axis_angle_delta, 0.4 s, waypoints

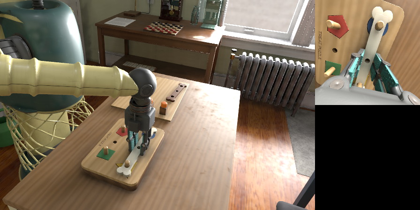R 721 -170 57, 0 0 -100, 98 20 0, 27. Camera 1048 -631 597, -42 72 -55, 84 54 6

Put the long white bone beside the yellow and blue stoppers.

position: 0.0 0.0 0.0; rotation: 0.79 0.58 0.19 0.1; gripper: 4.6
